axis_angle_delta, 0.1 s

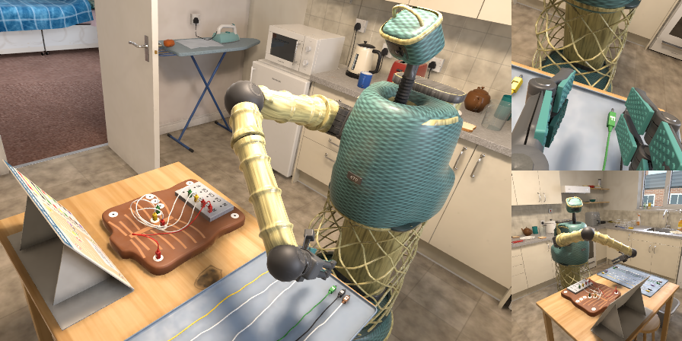R 549 153 122, -82 -10 -56, -12 99 -1, 54. Base. Camera 1241 535 846, -61 -60 -51, -75 65 12

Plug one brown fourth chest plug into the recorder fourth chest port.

position: -1.7 4.7 -0.7; rotation: -0.09 1.00 0.00 6.3; gripper: 5.7
